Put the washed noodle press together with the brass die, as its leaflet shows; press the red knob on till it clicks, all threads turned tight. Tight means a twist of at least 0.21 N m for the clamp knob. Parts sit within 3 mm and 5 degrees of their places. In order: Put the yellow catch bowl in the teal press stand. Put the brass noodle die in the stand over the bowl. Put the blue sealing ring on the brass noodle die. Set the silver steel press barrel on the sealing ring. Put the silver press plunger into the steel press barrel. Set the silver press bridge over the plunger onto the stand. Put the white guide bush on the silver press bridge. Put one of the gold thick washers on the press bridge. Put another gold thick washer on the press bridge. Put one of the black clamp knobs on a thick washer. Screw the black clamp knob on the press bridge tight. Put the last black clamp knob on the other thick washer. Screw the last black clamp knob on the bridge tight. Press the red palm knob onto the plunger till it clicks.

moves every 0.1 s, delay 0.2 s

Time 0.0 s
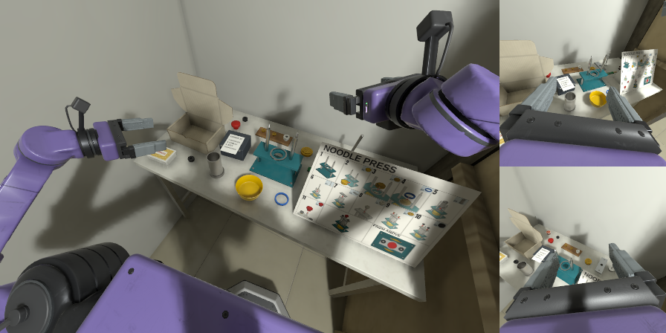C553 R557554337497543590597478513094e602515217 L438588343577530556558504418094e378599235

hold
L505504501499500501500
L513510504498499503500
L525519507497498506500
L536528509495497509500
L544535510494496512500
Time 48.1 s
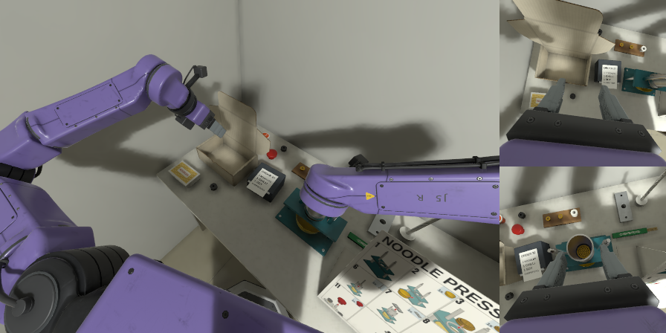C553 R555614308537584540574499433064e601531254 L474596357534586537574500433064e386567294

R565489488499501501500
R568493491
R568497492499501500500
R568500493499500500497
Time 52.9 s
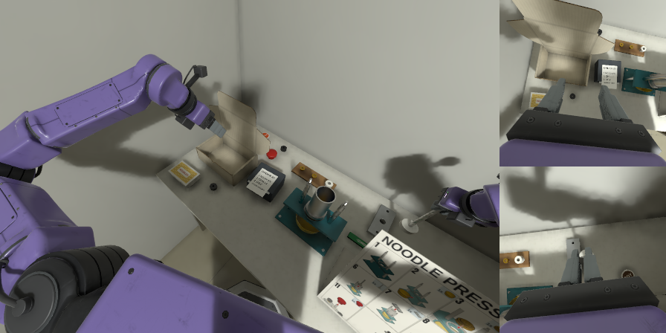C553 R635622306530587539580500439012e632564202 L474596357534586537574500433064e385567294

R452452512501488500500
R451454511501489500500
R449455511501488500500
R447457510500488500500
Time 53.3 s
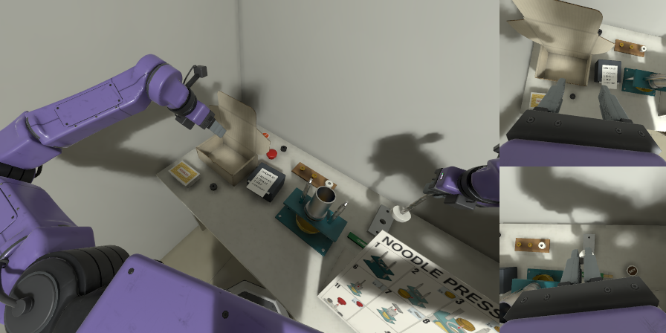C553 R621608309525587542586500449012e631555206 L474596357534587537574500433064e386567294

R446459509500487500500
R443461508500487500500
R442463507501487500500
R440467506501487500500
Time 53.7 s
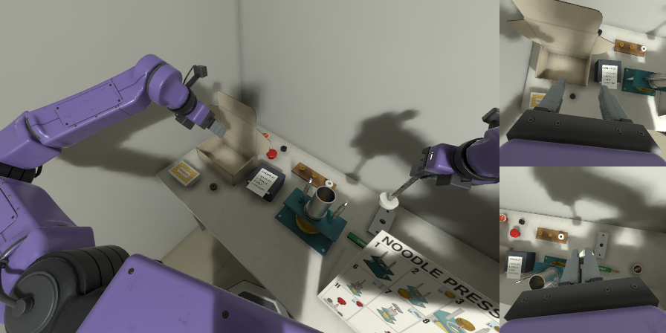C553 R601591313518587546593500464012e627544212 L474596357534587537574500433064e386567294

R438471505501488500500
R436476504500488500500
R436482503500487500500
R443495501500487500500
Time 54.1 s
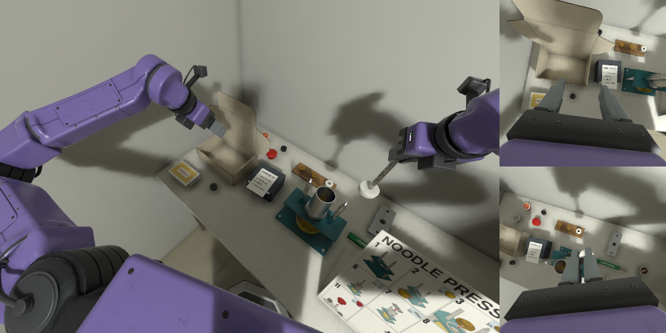C553 R581579315511587549598500478012e621534219 L474596357534586537574500433064e386567294

R454508499500488501500
R471516498500492501500
R484518498
R493517499
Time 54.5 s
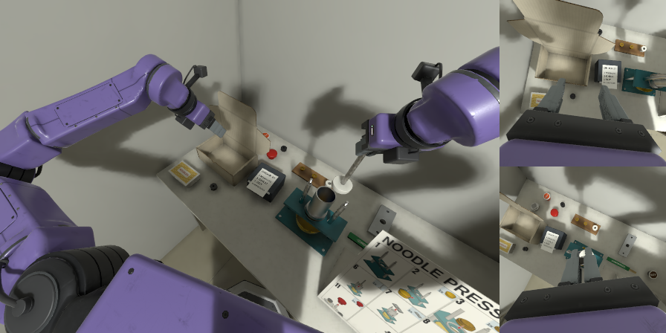C553 R561576316505587550600499492012e615528226 L474596357534586537574500433064e386567294

R496515499500499500500
R498510500
R499506499
hold
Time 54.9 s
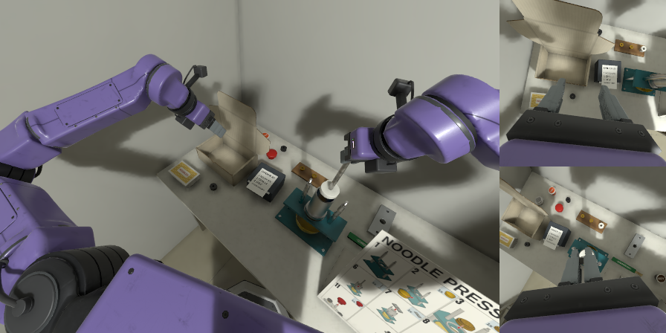C553 R557582315502587550600500496012e615529229 L474596357534586537574500433064e385567294

hold
hold
hold
hold
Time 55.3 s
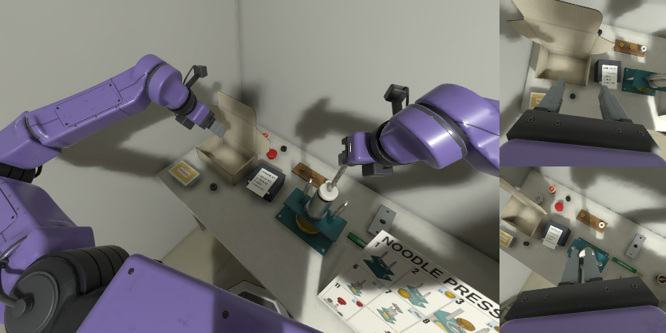C553 R556584315502587550600500496012e615529229 L474596357534586537574500433064e386567294

R500501500
R501503501
R501505501
R501506501
R501506501
R500506500
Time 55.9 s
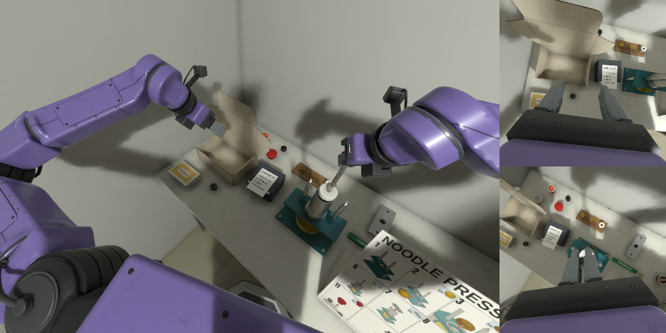C553 R557585316502587550600500496012e615529230 L474596357534586537574500433064e386567294

R500506500
R500506499
R500505500
hold
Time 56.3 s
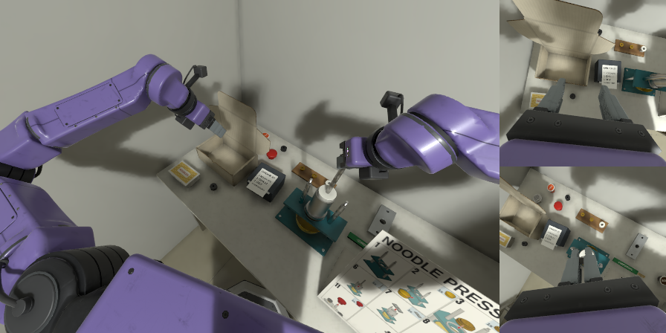C553 R557588316502587550600500496012e616530230 L474596357534586537574500433064e386567294

hold
hold
R501501499
R500508499
R500518499
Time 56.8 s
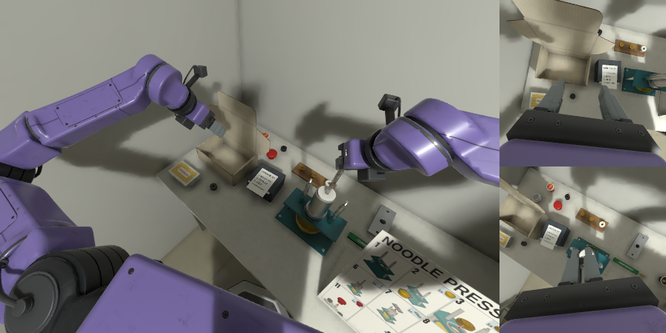C553 R557589316502587550600500496012e616530231 L474596357534586537574500433064e386567294

R500528500
R500534500
R500537499
R500536499
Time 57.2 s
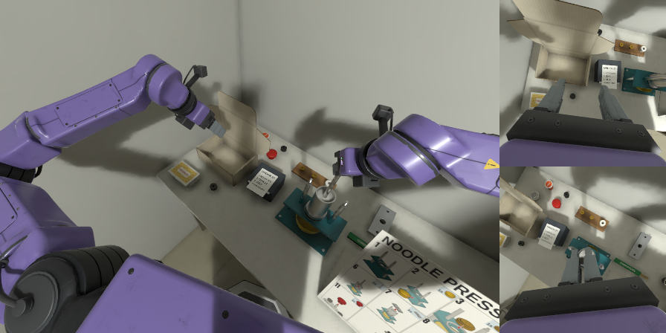C553 R557595316502587550600500496012e616532232 L474596357534586537574500433064e386567294

R500532499
R500526499
R500517499
R500510499500501500500
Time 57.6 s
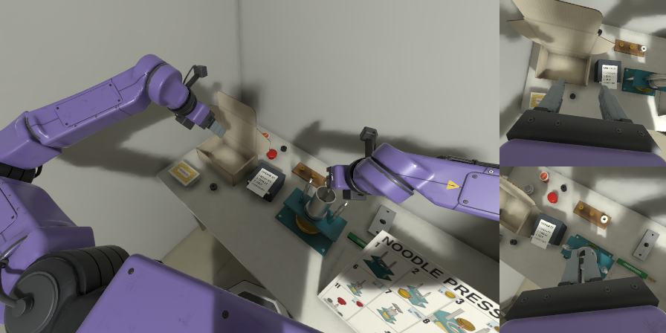C553 R557606316502587550600500496012e617535236 L474596357534586537574500433064e386567294

R500503500501506500500
R501503500500512500500
R502503500499518500500
R502503500499521500500
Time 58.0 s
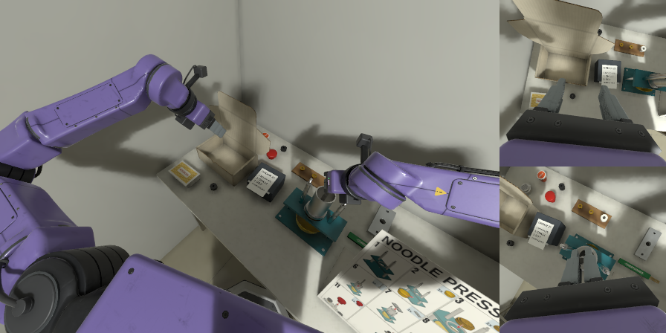C552 R557611316504586551600499493012e616535238 L474596357534586537574500433064e386567295

R502503500499521500500
R502503499500519500500
R502503500499513500500
hold
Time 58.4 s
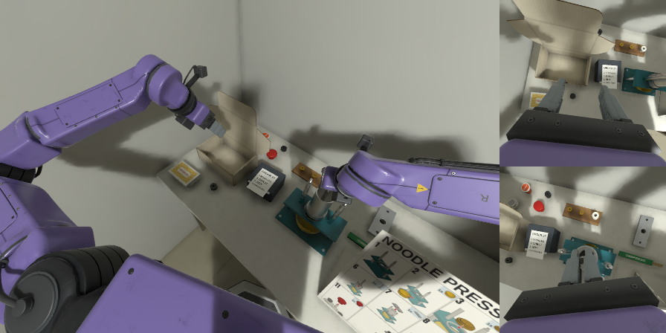C553 R557610316515586548596500470012e612532242 L474596357534586537574500433064e386567294

hold
hold
R501500500500500500500
hold
hold
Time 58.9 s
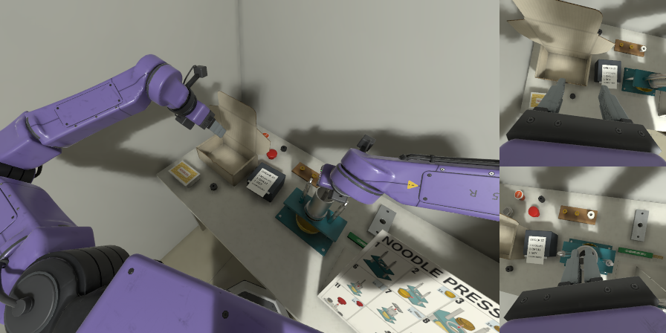C553 R557610316519586547593500463012e610531244 L474596357534586537574500433064e386567294

hold
R500499500
hold
hold
hold
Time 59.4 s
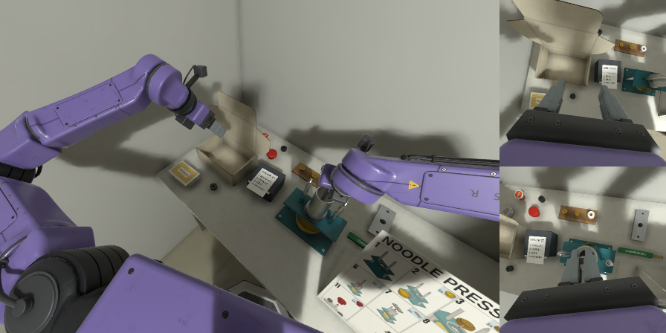C553 R557610316519586547593500463012e610531244 L474596357534586537574500433064e386567294

R500500500500500500510
R500500500500500500506
hold
R499496497
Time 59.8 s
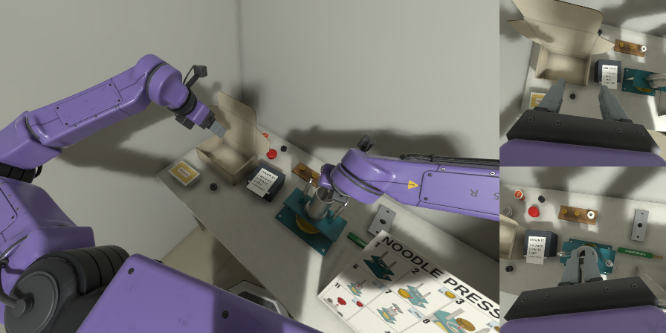C553 R557610316519586547593500463016e609531244 L474596357534586537574500433064e386567294

R498490493
R497479487
R497470482500501500500
R506467479500503500500
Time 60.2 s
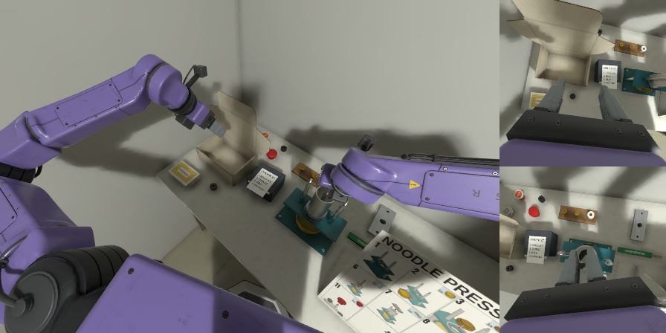C553 R557609315519586547593500463018e609530243 L474596357534586537574500433064e386567294

R521471478499506500500
R538487482498507501500
R550506488498507501500
R556523494499507501500
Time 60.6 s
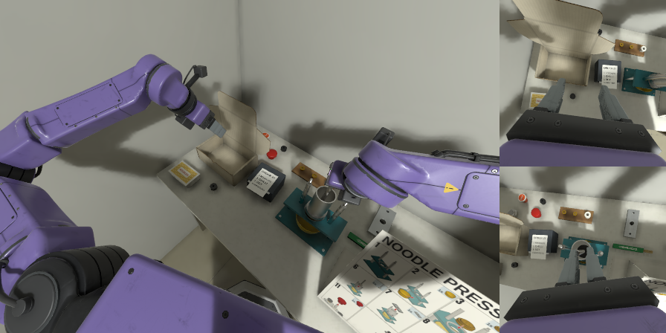C553 R559599308520586546592500460018e612528235 L474596357534586537574500433064e386567294

R557533498499506500500
R555537500499507500500
R553539501499507500510
R551542502499507500500
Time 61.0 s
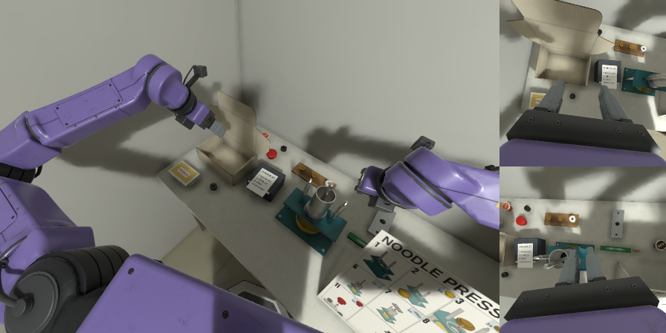C553 R576603305522587543588501453018e621535224 L474596357534586537574500433064e385567294

R549545503499507500517
R547548504499507500500
R545549506499507500512
R542550507499506500500
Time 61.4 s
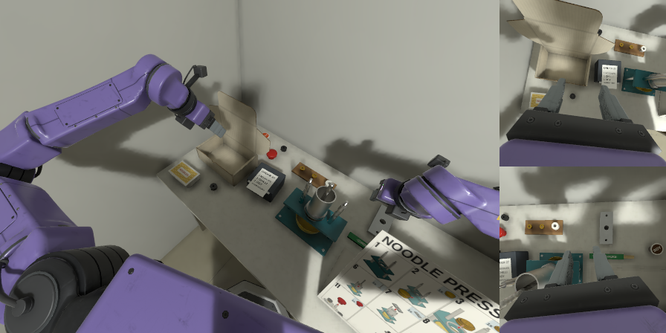C553 R592615306525588541585501447039e627545219 L474596357534586537574500433064e386567294

R540551508499506500512
R539553508499506500500
R539554508499506500511
R537554508500506500500
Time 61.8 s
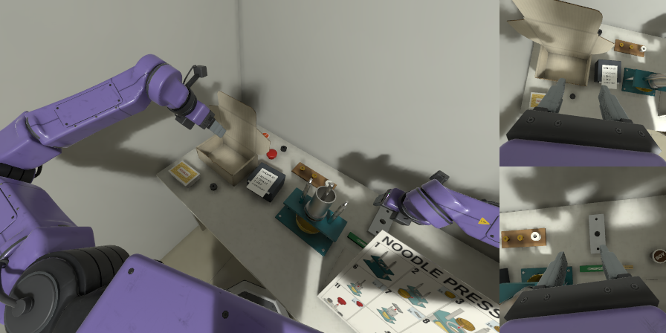C553 R608634309528589537580500440063e630552220 L474596357534586537574500433064e386567294

R535552508500506500500
R528546507500505500500
R519536506
R510524504
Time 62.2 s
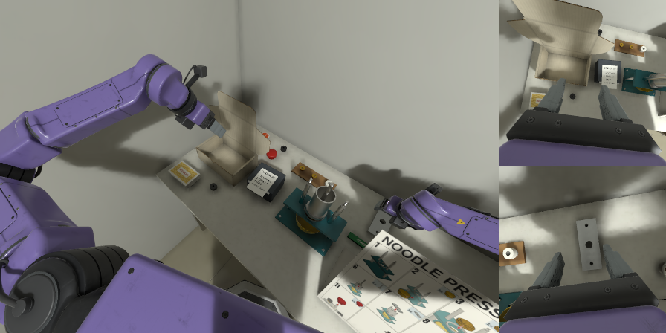C553 R621652312530589534575500434074e630558227 L474596357534586537574500433064e386567294

R504513502
hold
hold
hold
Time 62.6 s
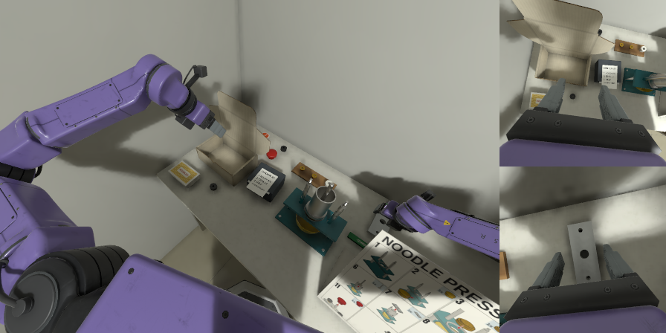C553 R626663313531589533574500432074e630562232 L474596357534586537574500433064e386567294

R502507501
R503513502
R504519503
R504520503
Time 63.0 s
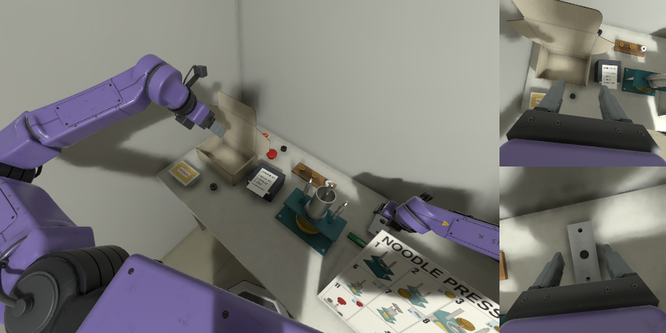C553 R627664314531589533574500432074e630563232 L474596357534586537574500433064e386567294

R504518503
R503515502
R502510502
hold
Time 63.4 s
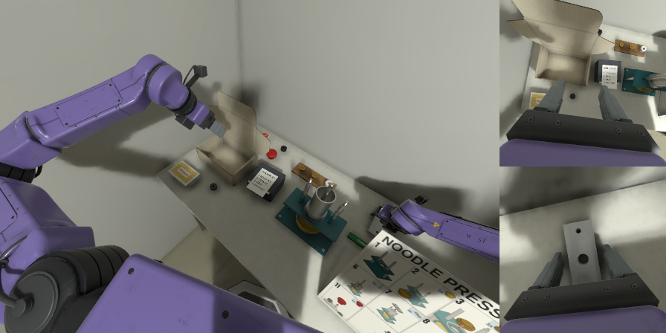C553 R628671315531589533574500432074e629566235 L474596357534586537574500433064e386567294

R500502501
hold
R500500500500500500460
R500500500500500500460
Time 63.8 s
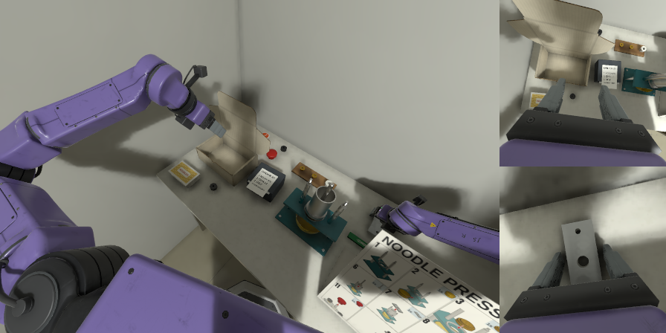C553 R628673315531589533574500432074e629567237 L474596357534586537574500433064e386567294

R500501499500500500460
R500501499500500500490
R500501500500500500490
R500501500500500500490
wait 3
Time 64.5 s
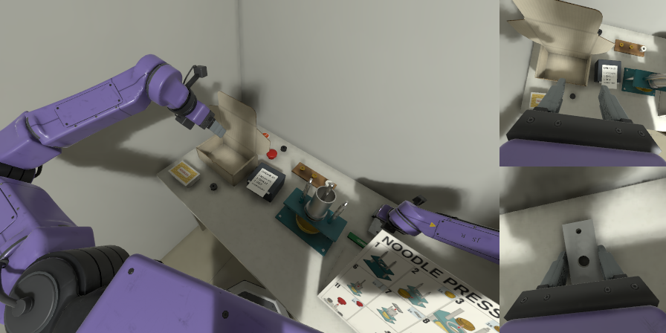C553 R628672315531589533574500433056e629567237 L474596357534586537574500433064e386567294

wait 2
R499491499
R498480500500499500500
R493467501500495500500
R485459501500490500500
R477455501500484500500
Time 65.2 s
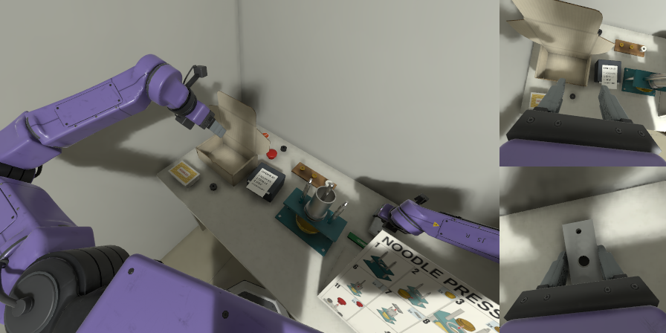C553 R628669315531589534574500433056e629566236 L474596357534587537574500433064e385567294

R471453501500480500500
R468454501500478500500
R466453501500477500500
R466454500500476500500
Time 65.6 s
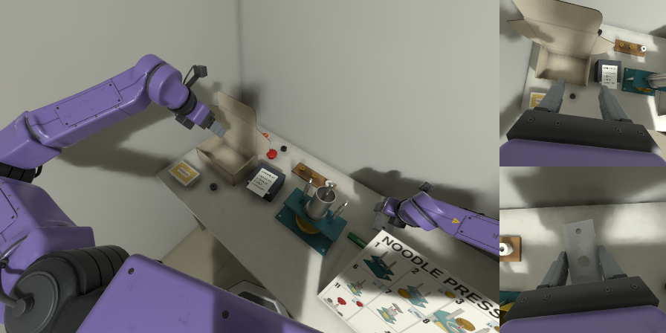C553 R620654315524589539586500448056e630560229 L474596357534586537574500433064e386567294

R466453500500476500500
R466453501500476500500
R465453501500477500500
R463450501500478500500
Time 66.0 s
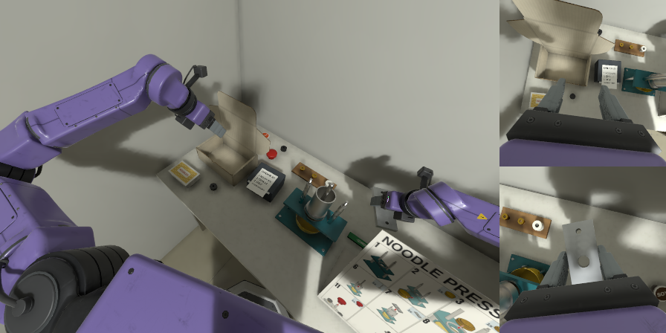C553 R608638315512589544597499474056e630554221 L474596357534586537574500433064e386567294

R461447500500479500500
R459445500500479500500
R458445499500478500500
R458448500500477500500
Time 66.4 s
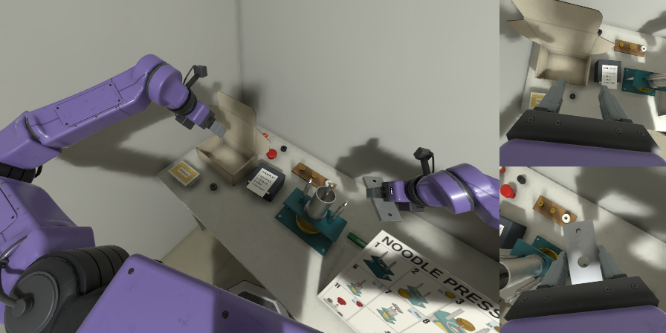C553 R596621316501589545600499500056e629550217 L474596357534587537574500433064e385567294

R460452500500477501500
R464458500500476501500
R467464500500476501500
R469471500500476500500
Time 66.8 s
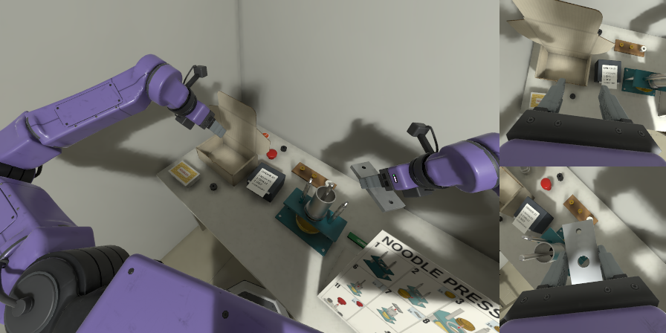C553 R582604315489589544596499526056e627544217 L474596357534586537574500433064e386567294

R469476501500477500500
R463482501500477500500
R457486501500477501500
R458496500501479501500
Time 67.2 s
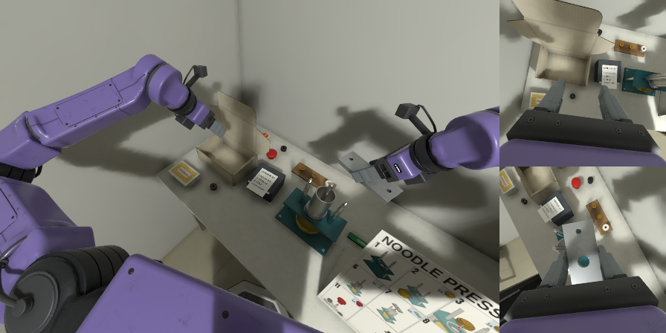C553 R572595315478589539587499550056e624540220 L474596357534586537574500433064e385567294

R464506500501482501500
R476514499500488500500
R486516499500493500500
R493515499
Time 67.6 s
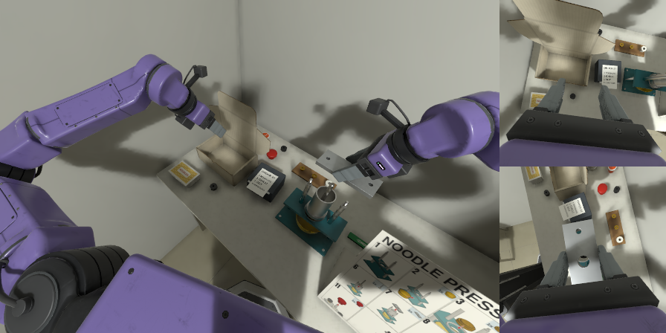C553 R557593315468589532570500571056e622538227 L474596357534586537574500433064e386567294

R497514499
R499510500
hold
R500502500
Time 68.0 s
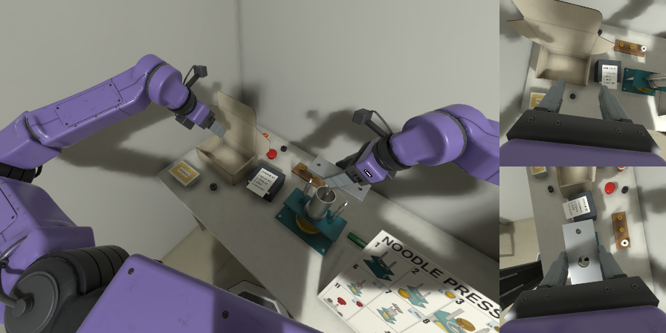C553 R554599315467589531567500574056e621539231 L474596357534586537574500433064e386567294

hold
hold
hold
hold
R498504499
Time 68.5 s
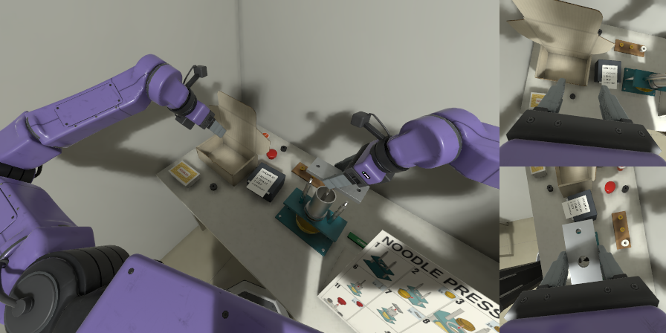C553 R554600315467589531567500574056e621539231 L474596357534586537574500433064e386567294

R497510499500500501500
R497517499
R499521500
R501525500
R503531500
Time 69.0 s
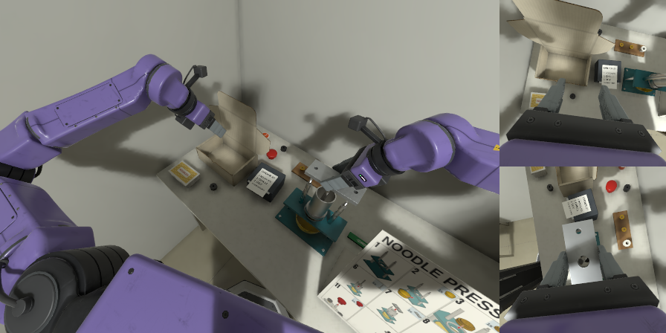C553 R554602315466589531567500574056e622540232 L474596357534586537574500433064e386567294

R503530501
R503525501
hold
hold
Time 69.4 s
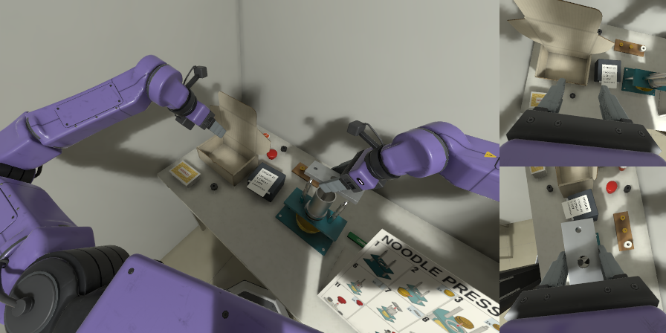C552 R554605317465588532567500574057e623542233 L474596358534586537574500433064e386567295

hold
hold
hold
hold
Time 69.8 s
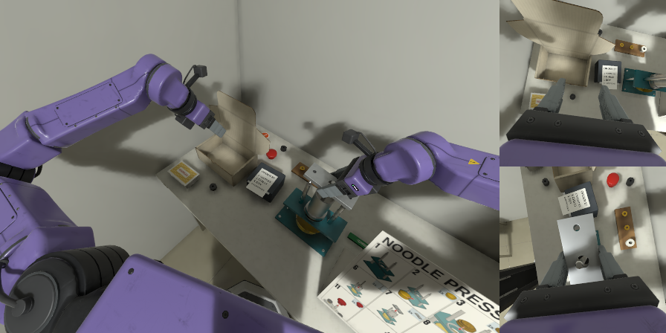C553 R554612315466589530567501574056e622542233 L474596357534587537574500433064e385567293

hold
hold
hold
hold
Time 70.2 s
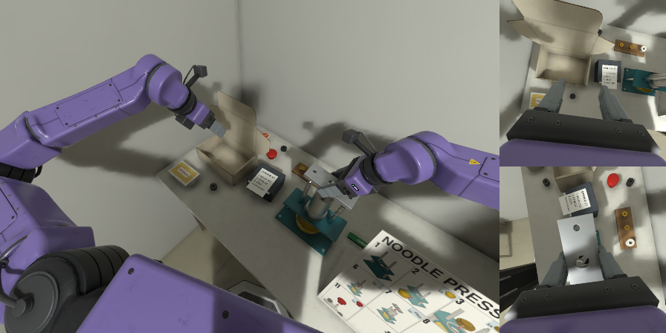C553 R554611316466589531567500574056e622542234 L474596357534587537574500433064e385567294

R500501500499503498500
R501503500497506497500
R501505499496509495500
R502506499495511494500
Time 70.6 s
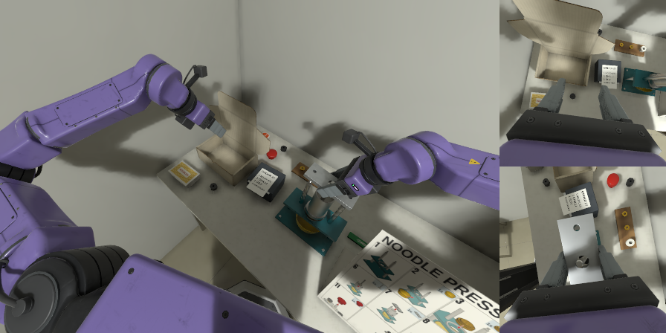C553 R554611316466589531568500574056e622542234 L474596357534586537574500433064e386567294

R502506498495511493500
R502506499496511493500e485484510
R501505499497508495500e488487508
R500506499498505497500
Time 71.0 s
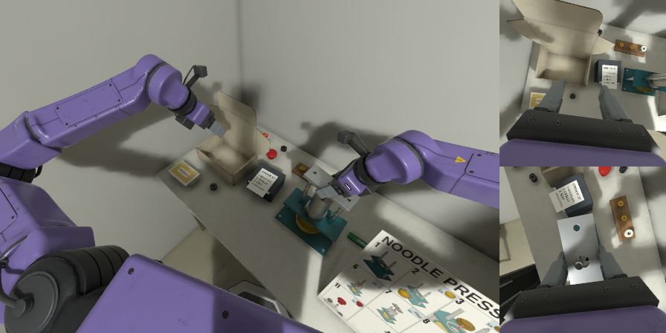C553 R555614315476593529576499565056e619538237 L474596357534586537574500433064e386567294

R500505499
hold
hold
hold
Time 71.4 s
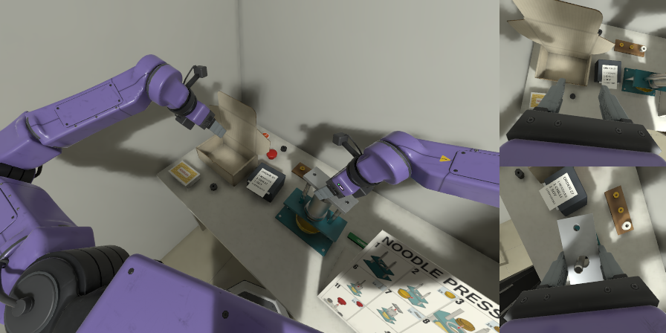C553 R555616315483594528581497559056e615535239 L474596357534586537574500433064e386567294

hold
R500500500500500500510
R500500500500500500505
hold
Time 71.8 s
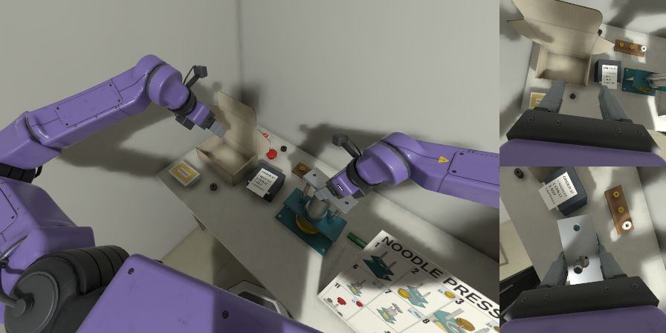C553 R555616315483594528581498559056e615535240 L474596357534586537574500433064e386567294

hold
R500499500
R499496500
R499492501
R499491501
R499492501
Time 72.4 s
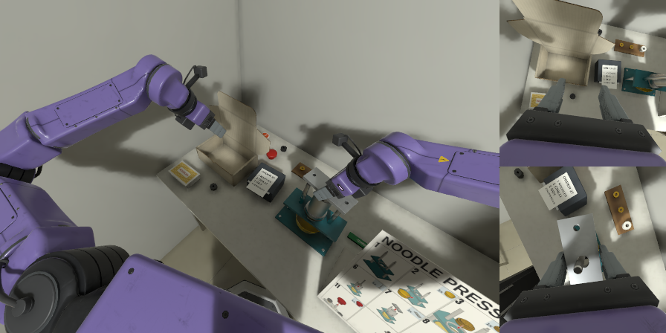C553 R555616315483594528581498559061e615535240 L474596357534586537574500433064e386567294

hold
R500498500
hold
R500499500500500500460
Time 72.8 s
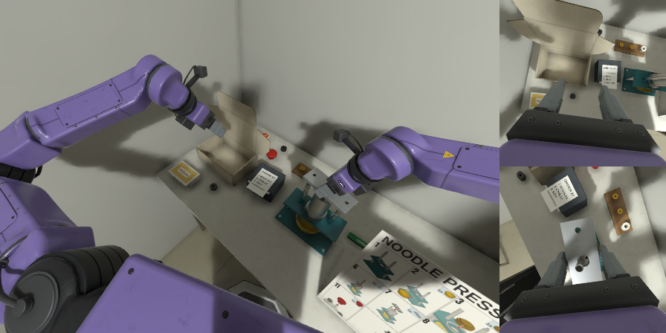C553 R554613316483594528581497559061e615534239 L474596357534586537574500433064e386567294

R500500500500500500460
R500500500500500500460
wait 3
R500500500500500500460
R500500500500500500490
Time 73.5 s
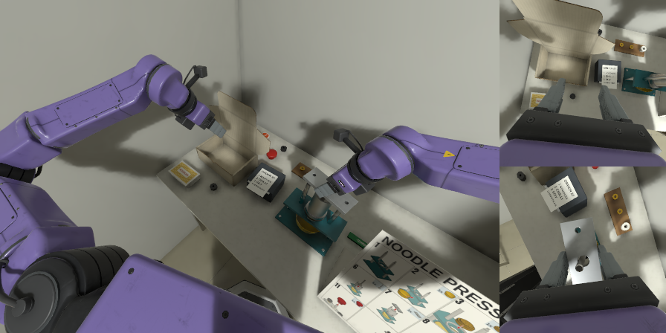C553 R555613316483594528581497559057e615534239 L474596357534586537574500433064e386567294

R500500500500500500490
R500500500500500500490
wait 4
R500498500500498500500
R500496500500496500500
R500495500500491500500
R500496499500488500500
R500497499500487500500
